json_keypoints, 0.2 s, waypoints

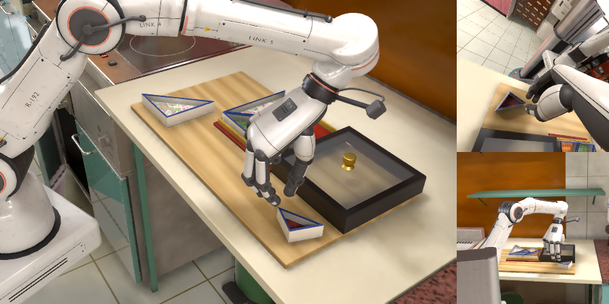R 368 -433 87, 6 -4 -100, -84 54 -7, 12, tips 21 50 177, 34 83 178, 9 83 178, -14 57 94, -30 56 85. Base. Camera -262 -807 709, 63 50 -59, 62 -78 1
{"arm": {"points": [360.2, -428.9, 206.2, 380.9, -441.7, 87.7, 354.4, -424.6, 85.4], "thumb": [21.2, 50.0, 176.5], "index": [33.9, 82.9, 177.6], "middle": [8.6, 82.9, 177.9], "ring": [-13.9, 56.9, 93.8], "little": [-30.4, 55.5, 84.8]}, "base": [0.0, 0.0, 0.000]}

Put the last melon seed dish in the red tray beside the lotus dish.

{"arm": {"points": [335.7, -454.4, 201.2, 355.3, -468.9, 82.6, 329.6, -450.6, 80.4], "thumb": [20.9, 50.0, 176.6], "index": [33.8, 83.0, 177.6], "middle": [9.1, 82.8, 177.9], "ring": [-14.0, 57.3, 93.4], "little": [-30.2, 55.6, 85.0]}, "base": [-0.3, -0.1, 0.000]}
